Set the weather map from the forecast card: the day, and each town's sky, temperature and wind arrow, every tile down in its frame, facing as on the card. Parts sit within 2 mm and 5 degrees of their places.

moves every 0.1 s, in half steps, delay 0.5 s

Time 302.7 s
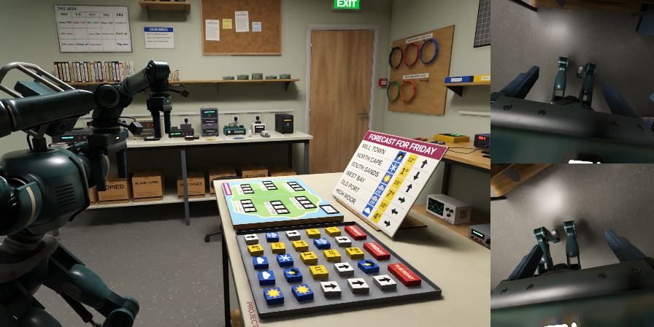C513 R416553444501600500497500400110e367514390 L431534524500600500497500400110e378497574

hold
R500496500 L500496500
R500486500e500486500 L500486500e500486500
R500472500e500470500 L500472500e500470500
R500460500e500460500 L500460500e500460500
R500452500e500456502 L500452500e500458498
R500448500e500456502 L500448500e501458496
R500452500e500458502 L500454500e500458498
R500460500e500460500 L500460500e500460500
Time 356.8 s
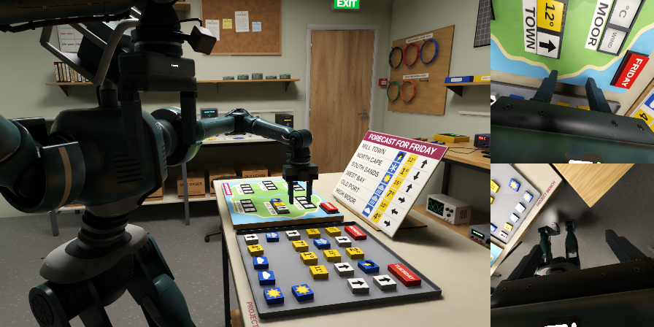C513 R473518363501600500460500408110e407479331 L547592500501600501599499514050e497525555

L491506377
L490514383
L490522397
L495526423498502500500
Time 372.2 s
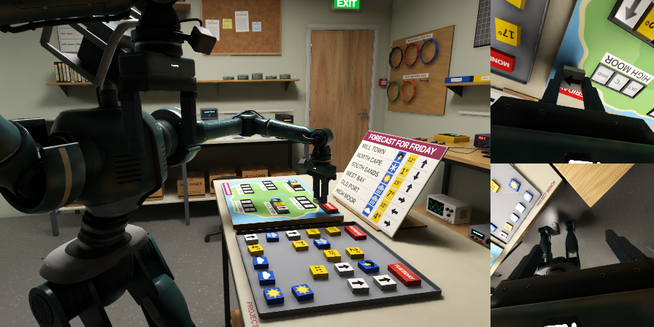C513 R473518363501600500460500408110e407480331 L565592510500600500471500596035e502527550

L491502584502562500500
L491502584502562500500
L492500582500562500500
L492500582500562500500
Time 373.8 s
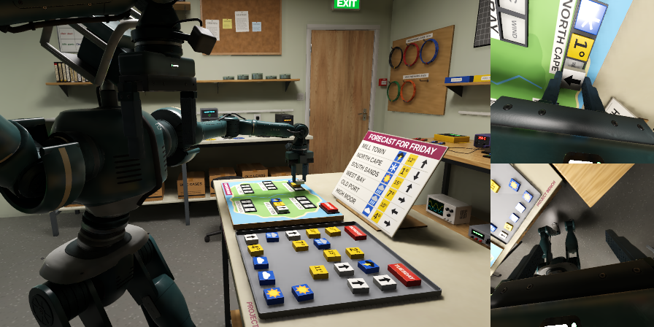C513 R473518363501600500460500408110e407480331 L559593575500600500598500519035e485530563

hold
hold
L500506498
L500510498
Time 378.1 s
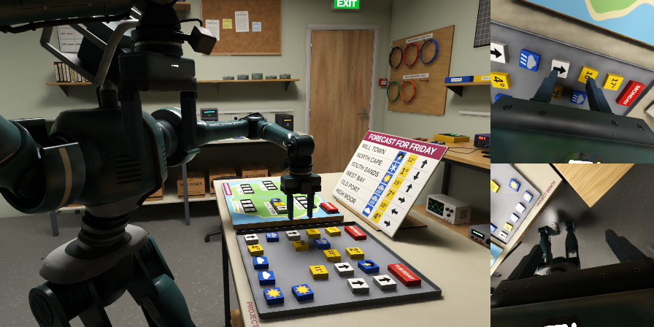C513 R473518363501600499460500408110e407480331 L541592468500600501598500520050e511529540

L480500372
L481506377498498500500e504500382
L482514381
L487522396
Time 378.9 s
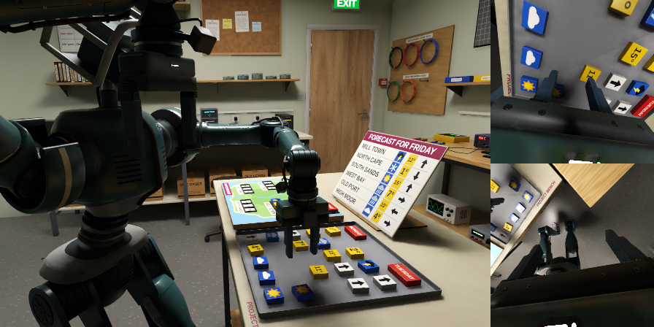C513 R473518363501600499460500408110e407480331 L533593414500600500597500523050e525529492

L500506500
hold
hold
L500500500
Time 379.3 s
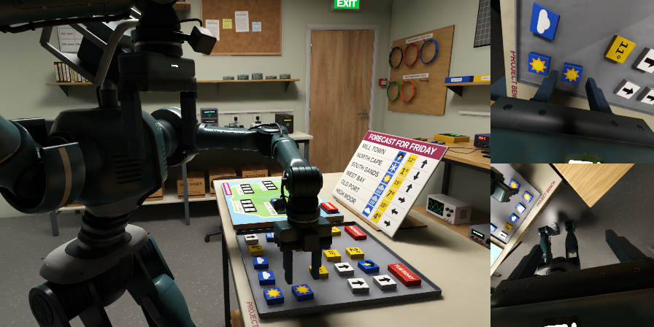C513 R473518363501600500460500408110e407480331 L530598400500600500597500523050e522532474

hold
L500506500
L500514498
L502520498500498500500
L502522498500498500495
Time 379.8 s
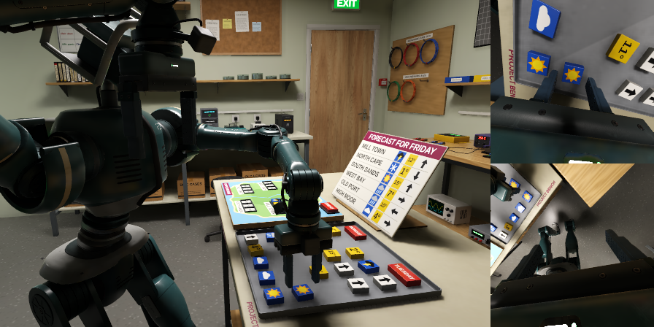C513 R473518363501600500460500408110e407480331 L530599399500600500597500524050e522533473

L500520500
L500512500
L500506500
hold
L500500500
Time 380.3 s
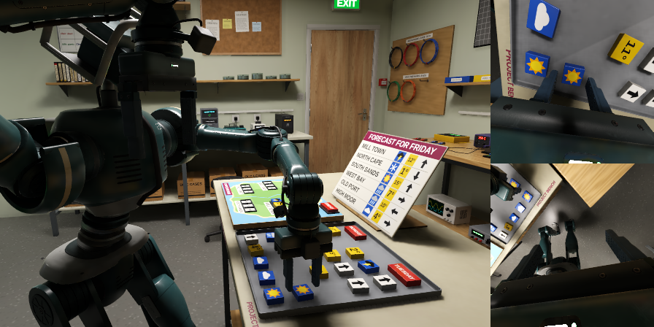C513 R473518363501600500460500408110e407480331 L531602399500600500597500524050e522534472

L500498500500500500482
hold
hold
hold
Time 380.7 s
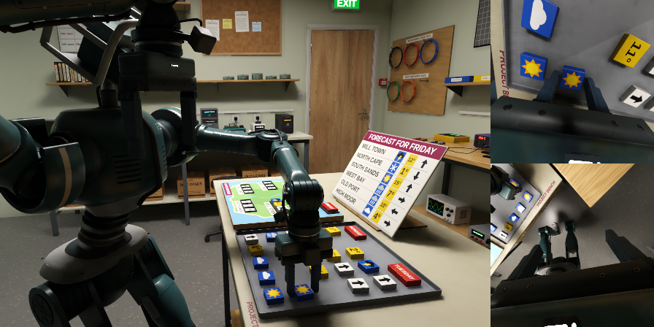C513 R473518363501600500460500408110e407480331 L531605399500600500597500524045e521536472

hold
hold
L500490500
L500480500
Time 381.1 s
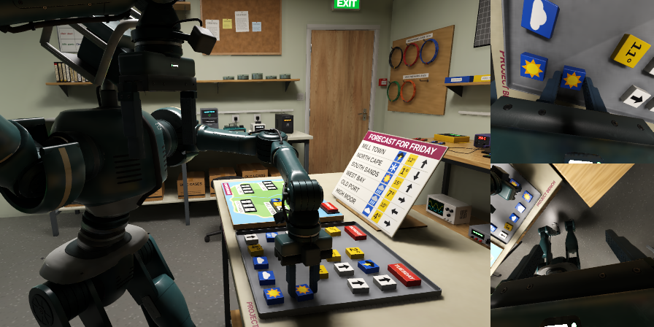C513 R473518363501600500460500408110e407480331 L531605399500600500597500524036e521536472

L499466504
L499458512
L501456533
L499460557500502500500
L499472588
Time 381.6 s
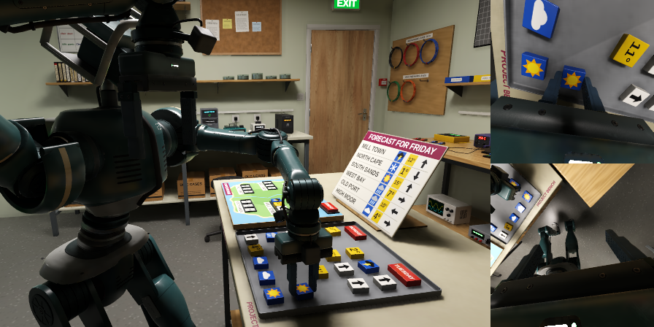C513 R473518363501600500460500408110e407480331 L531603399500600500597500524035e521536472

L499484613500502500500
L496494626
L493500630502502502500
L489502631502504502500
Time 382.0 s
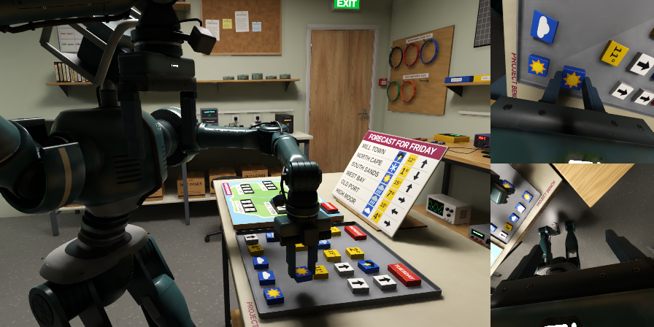C513 R473518363501600500460500408110e407480331 L531595404500600500597500524035e523531476

L485502632
L483502631502502500500e456494623
L481502631502502500500
L477502630500504500500
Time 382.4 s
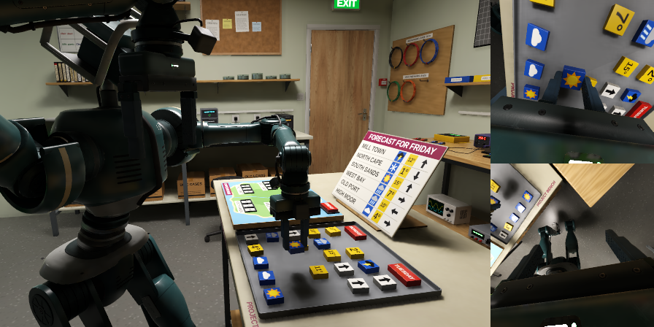C513 R473518363501600500460500408110e407480331 L530591428501600499597499523035e525528499

L473504629
L469502628502502500500
L467502628502502500500
L465502627502504500500
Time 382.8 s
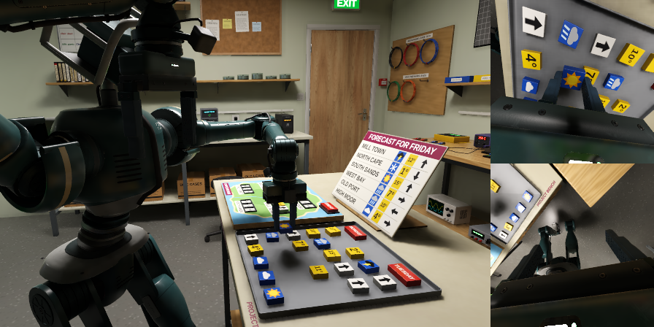C513 R473518363501600500460500408110e407479331 L527591456500600499598500521035e518528527

L462502625e366512574
L458502624502502502500e356516558
L456500623500502502500
L452500620500502500500
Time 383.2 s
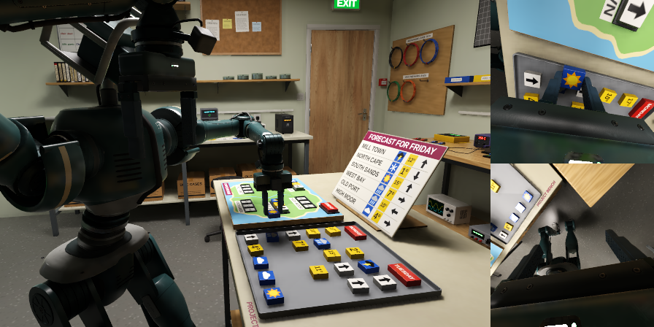C513 R473518363501600500460500408110e407479331 L521592484501600499598499519035e500529552

L451504616502502500500
L457508599502502500500e388506497
L466512578e413504493
L477516548e448504492
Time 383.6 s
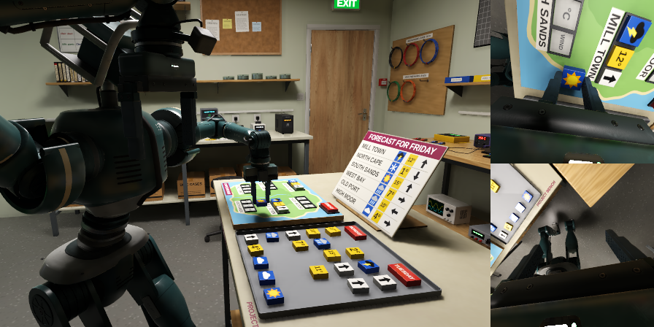C513 R473518363501600500460500408110e407480331 L513592510500600499599500517035e471531569

L488518524e476500497
L498514510500502500500
L500510502
hold
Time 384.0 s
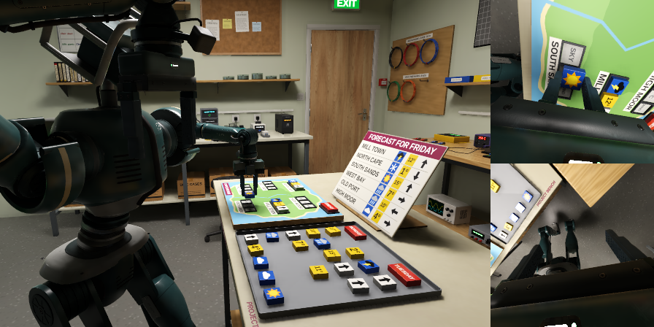C513 R473518363501600500460500408110e407480331 L504593533501600499599499515035e441533573

L500502500
hold
hold
L500504498
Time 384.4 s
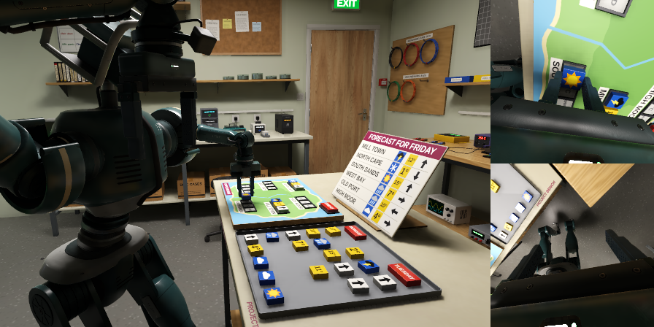C513 R473518363501600500460500408110e407480331 L501596538500600500599500515035e434533572

L500508498500498500500
L500510498
L500512500
L500512500
L500510500
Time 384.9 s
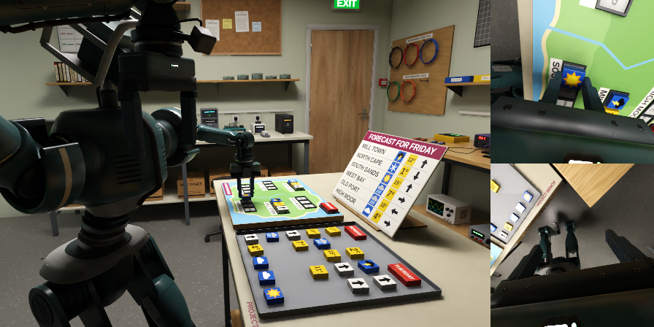C513 R473518363501600500460500408110e407480331 L501597538500600500599500515035e434533572

L500506500
hold
hold
L500502500500500500510
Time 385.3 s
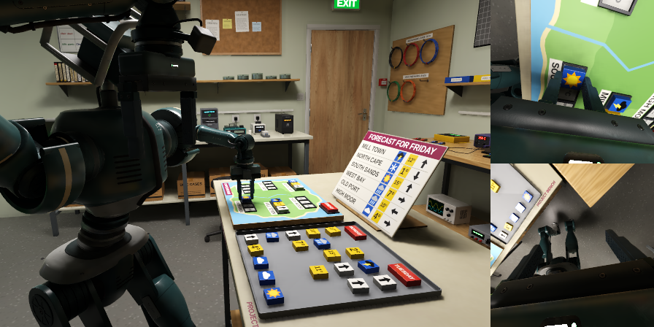C513 R473518363501600500460500408110e407480331 L501599538500600500599500515035e435533572

L500502500500500500508
hold
hold
L500496500500500500507
L500490500
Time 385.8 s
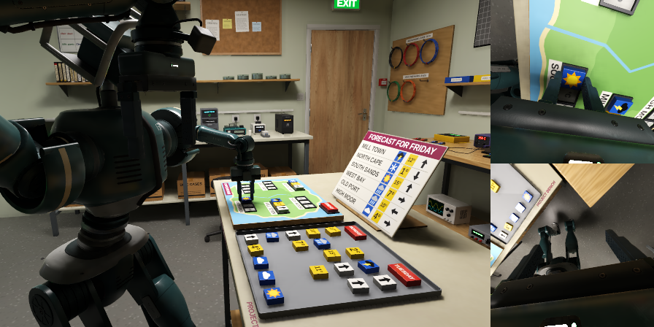C513 R473518363501600500460500408110e407480331 L501600538500600500599500515035e435532572

L501482496
L504474493
L513472478
L524474456500502500500e550506505
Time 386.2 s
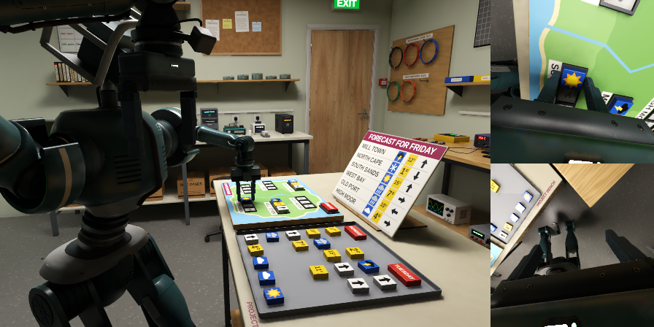C513 R473518363501600500460500408110e407480331 L501600538500600500599500515043e435532572

L541480429e585508507
L554488408500502500500e623500499
L561496393500504500500e647494486
L565498385500504500500
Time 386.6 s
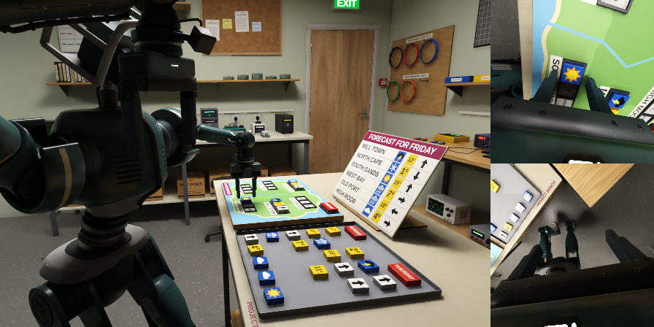C513 R473518363501600500460500408110e407480331 L502596537500600500599500516050e435532572

L565498384
L567498384500502500500
L565498384500504500500
L566500382
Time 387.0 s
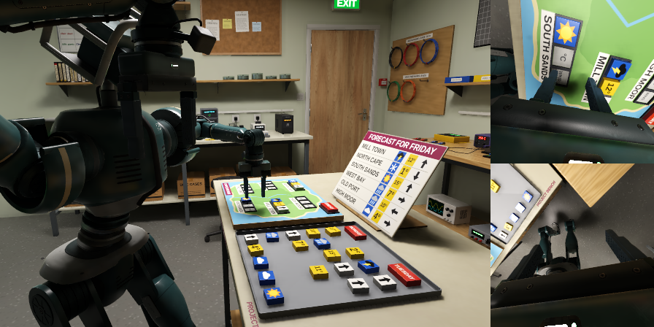C513 R473518363501600500460500408110e407480331 L511592520500600500599500514050e453533573

L566500382498504498500e606488405
L565498384498504498500e593488398
L565498384498504500500e582492391
L565500384498504500500e568496388
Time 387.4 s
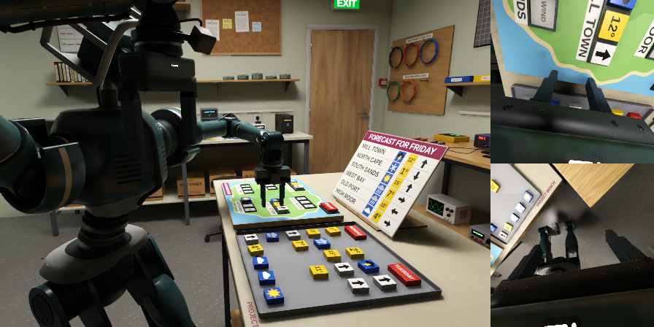C513 R473518363501600499460500408110e407480331 L525592496500600501599500512050e485530563

L564506387
L564514391500504498500
L554522406
L541528429
